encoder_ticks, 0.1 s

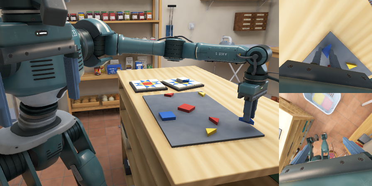R joints 129 55 -102 117 -61 98 -118, 356 -217 253, 0 0 -100, 0 -100 0, 110. L joints 82 37 -77 48 -100 92 -7, 607 364 53, 0 0 -100, -30 -95 0, 25. Torso joints 403. Base. Camera 652 -399 376, -51 79 -33, 84 54 -2
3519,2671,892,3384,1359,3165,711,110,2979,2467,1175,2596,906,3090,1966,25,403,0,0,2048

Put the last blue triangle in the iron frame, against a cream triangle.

3519,2671,892,3384,1359,3165,711,110,2963,2593,1192,2746,918,3110,2159,18,403,0,0,2048
